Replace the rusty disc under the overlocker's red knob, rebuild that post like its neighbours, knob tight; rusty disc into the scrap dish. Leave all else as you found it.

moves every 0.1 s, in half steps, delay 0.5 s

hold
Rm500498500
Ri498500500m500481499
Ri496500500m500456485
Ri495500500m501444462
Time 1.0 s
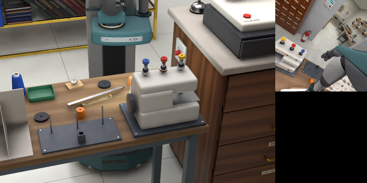C534 R489657647501600500508500400096t515488623i521606624m504606625e474630760

Rm502458456
Ri498500500m502481468
hold
Rm501498493
Rt500501500i499499500m500500495
R514506482500496500500t500511501i499489501
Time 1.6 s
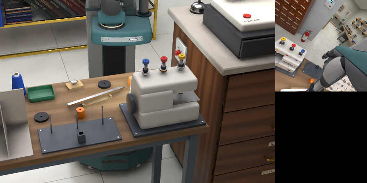C534 R489657647501600500508500400076t515488623i517605624m505553601e474630760

R538516454500492500500t500514501
R560528433500488500500t500515501i500486501
R570534427500488500500t500513500i500487500
R574538432500488500500t500513500i500487500
R579542436500486500500t500513500i500488500
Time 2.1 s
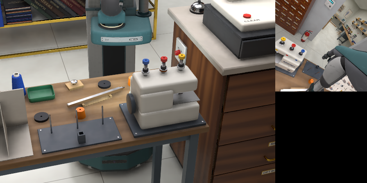C534 R490657646500600500510500400067t515491624i515602625m506543575e474631759

R582546439497486500500t500507500i501494500
R584548445497488500500t501521497i502480497m500500497
R575544456499490498500t500502500i500498500m500499500
R560536467499492498500t501513498i501485498m500500499
R538522481t499492501i499508501m500500502
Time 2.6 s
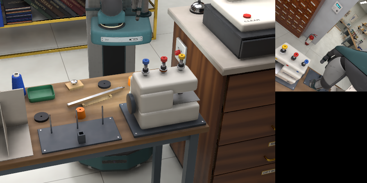C534 R506665629500600501520501402037t515511624i515582625m506544574e479634742

R515510494
R503502500
hold
hold
hold
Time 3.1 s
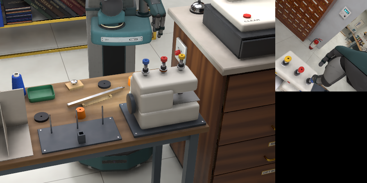C534 R524677616500600500529500404015t516525623i516567624m506543573e486643726

R500500500
Re500488503
Re500478503
Re498472504
Re498470504
R500502500e498466504
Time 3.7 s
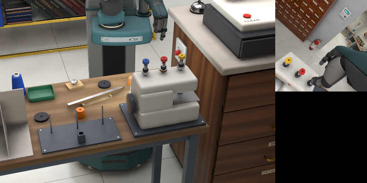C534 R525677616500600500529500404028t515517624i515576625m506543575e487643725

Re498464504
Re500462503
Re500460503
Re500458503
Re500458500
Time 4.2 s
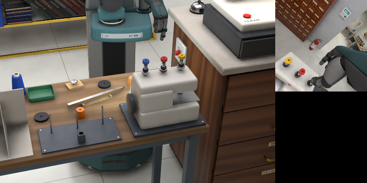C534 R526677616500600500529500404028t515517624i515576625m506543575e487636727

Re500458500
Re502460499
Re500462497
Re500462497
Re502462496
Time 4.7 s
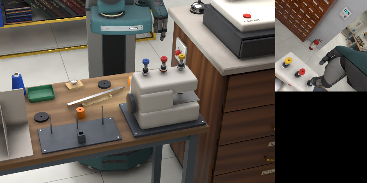C534 R526677616500600500529500404028t515517624i515576625m506543575e487625727

Re502462496
Re502468496
Re502474496
R500498500e500480497
Re500484497
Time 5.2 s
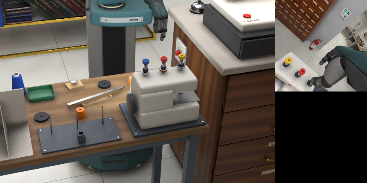C534 R526677616500600500529500404028t515517624i515576625m506543575e487616727

hold
R500498500e500492500
hold
hold
hold
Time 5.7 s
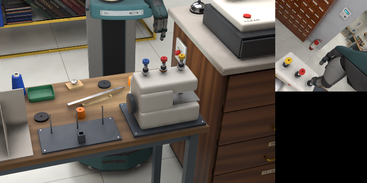C534 R526677616500600500529500404028t515517624i515576625m506543575e487607725

hold
R509528498500498500500t501502500
R518560497501496502500t501511499i501491499m500500499
R524574495501494502500t500503500i500497500m500500499
R522574496t501512498i501489498
R516566498499498498500t500497501i500502501m500500501
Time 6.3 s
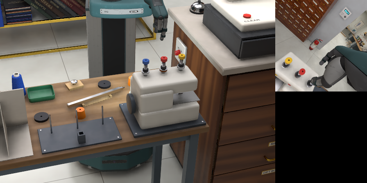C534 R526677616500600500529500404028t515517624i515576625m506543575e487606725

R509558498m500500501
R503542500500498500500t499494501i499505501
R500526500
R500512500
hold
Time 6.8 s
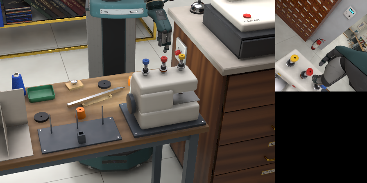C534 R530694615500600501533501405015t516526624i516568624m506543574e491611719

hold
Rt500506500i500495500
hold
Rt500506500
Rt500505500i500495500
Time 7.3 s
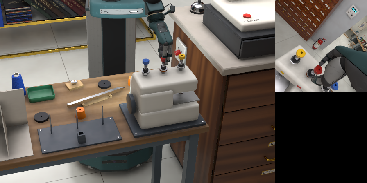C534 R531702615499600500533501406022t515521625i515573625m506543574e492613717

Rt500505500i500495500
Rt500505500i500495500
Rt500502499i500498499
Rt501508498i501492498m500500498
Rt501514496i502487496m500500497
Rt501516495i502485495m500500497
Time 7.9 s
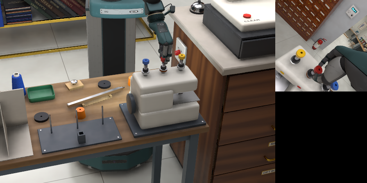C534 R531702615499600500533500406013t515528625i515567625m506543574e492613717

Rt502516495i502485495m500500497
Rm500500497
Ri502485496m500500497
Rm500500497
hold
Rm500500497
hold
Rm500500497
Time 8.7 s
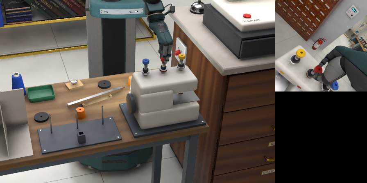C534 R531702615499600500533500406009t515530624i515565625m506544569e492613717

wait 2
Rt501508498i502492498m500500502
Rt500496500i500504500m500500503
Rt500495500i500505500m500500504
Rm500500503
Rm500500503
hold
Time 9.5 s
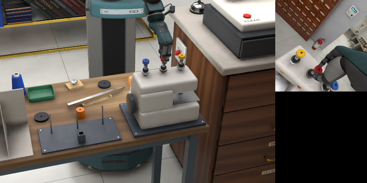C534 R531702615499600500533500406010t515530624i515565625m507544565e492613717

Rt500501500i500498500m500500502
Rt501508499i501492499
Rt501516497i501484497
Rt501520495i502481495m500500501
Rt498518495i503482495
Rt498518495i504482494m500500501
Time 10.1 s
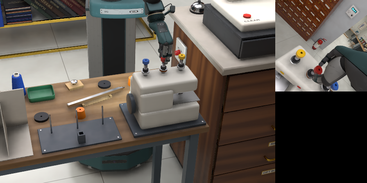C534 R531702615499600500533500406017t515525624i515570625m507543570e492613717

Rt498518495
Rt498519495i503481494
Rt499520495i503481494m500500501
Rt499521495i503481494
Rt500521495i502480494
Rt502521495
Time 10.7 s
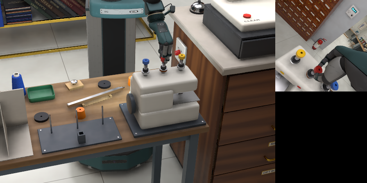C534 R531702615499600500533500406009t513530624i517564625m507543571e492613717

Rt504521495i498480493
Rt497501500i502499499
Rt497498501i504502500
Rt497496501i503504500
Rt501495500i500505500
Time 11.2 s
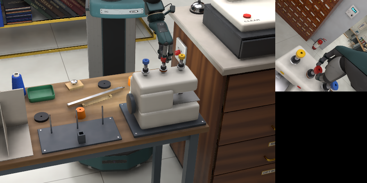C534 R531702615500600500533500406005t505533624i525562626m507543572e492613717

Rt507494500i493506500
Rt512493500i488506500
Rt513495500i488504500
Rt508502499i492498499
Rt505511497i498488497
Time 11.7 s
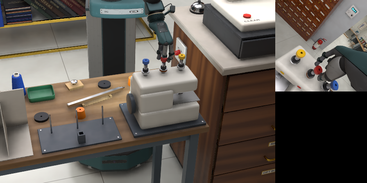C534 R531702615499600500533500406005t500533625i529562625m507543572e492613717

Rt502519495i501481495
Rt498518495i502481495
hold
Ri503482495
Rt500517495
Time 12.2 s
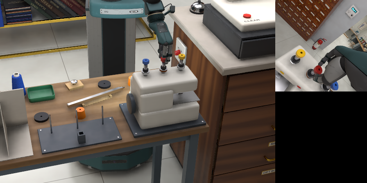C534 R531702615499600500533500406013t514527624i516568625m507543572e492613717

R498500501500500500500t500518495i504482494
hold
hold
Rt501518495
hold
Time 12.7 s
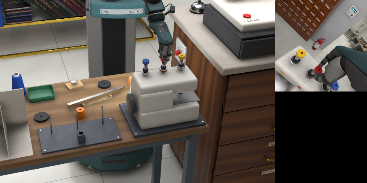C534 R531702615499600500533500406009t512530624i515564625m507543572e492613717

Rt505517496i501484495
Rt504510498i501491497
Rt501499499i501501499
Rt499495500i501505500
Rt500495500i500504500
